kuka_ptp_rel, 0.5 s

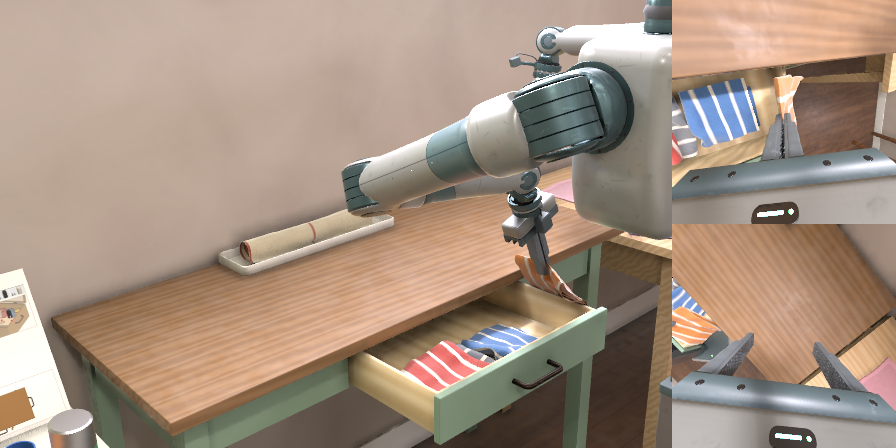R joints 91 62 -94 80 99 -79 -22, 658 -487 1088, 9 17 -98, 64 -77 -8, 110. L joints 65 5 -101 111 55 -66 110, 382 -182 908, 0 -39 -92, -1 -92 39, 3. Torso joints 846. Base. Camera -589 1182 1622, 73 -59 -34, -64 -77 -4

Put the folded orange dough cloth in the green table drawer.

R: PTP_REL {A1 -0.05, A2 0.01, A3 0.00, A4 -0.08, A5 0.03, A6 0.04, A7 -0.11}
L: PTP_REL {A1 -6.34, A2 10.72, A3 -1.86, A4 1.54, A5 -8.27, A6 14.71, A7 -5.14}
L: GRIP(2.5)
